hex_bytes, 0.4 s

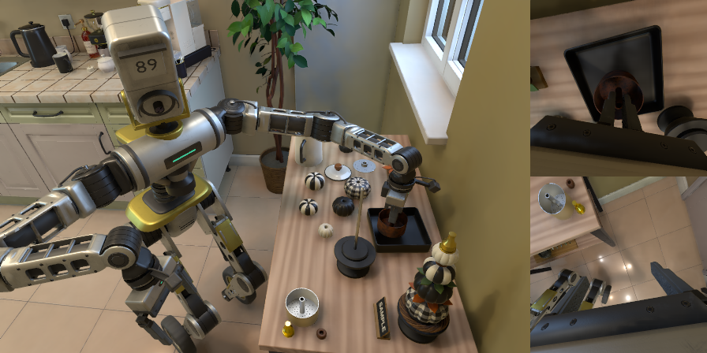R -237 667 392, 29 96 -8, -27 0 -96, 108. L 324 764 730, 0 100 0, -50 0 -87, 12. Base. Camera 831, -5 62 78, 100 8 0

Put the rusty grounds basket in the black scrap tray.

8008008008008008000418007FE891800800800C0B800800800
